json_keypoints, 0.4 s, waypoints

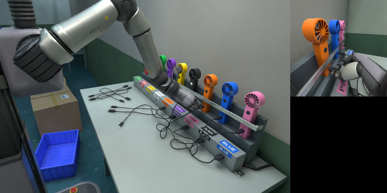R 588 -277 924, 75 -8 -66, -10 -99 0, 1, tips 14 31 104, 13 50 105, 6 38 53, -8 37 47. Base. Camera 80 -724 1269, 45 78 -43, 87 -49 1
{"arm": {"points": [498.3, -267.5, 1003.2, 589.0, -266.4, 923.8, 586.9, -287.0, 923.8], "thumb": [13.5, 30.8, 104.4], "index": [13.1, 50.4, 105.1], "middle": [5.6, 37.7, 52.6], "ring": [-8.4, 36.6, 47.0]}, "base": [0.0, 0.0, 0.000]}

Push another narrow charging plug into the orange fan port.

{"arm": {"points": [504.5, -267.5, 1003.6, 595.3, -266.6, 924.5, 593.3, -286.5, 924.5], "thumb": [17.5, 54.6, 93.4], "index": [18.1, 26.6, 94.0], "ring": [-8.4, 36.7, 47.0]}}
